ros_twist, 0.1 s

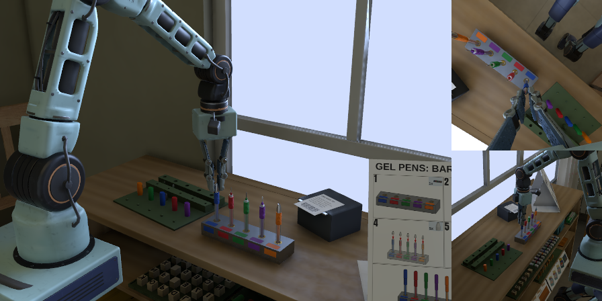R 443 -88 138, 0 0 -100, -76 65 0, 10. Camera -509 -759 644, 78 52 -34, 56 -83 -1

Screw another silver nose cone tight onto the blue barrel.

twist: {linear: {x: 0.005, y: -0.007, z: 0.000}, angular: {x: 0.01, y: 0.01, z: -0.89}}
gripper: {position: 0.000}
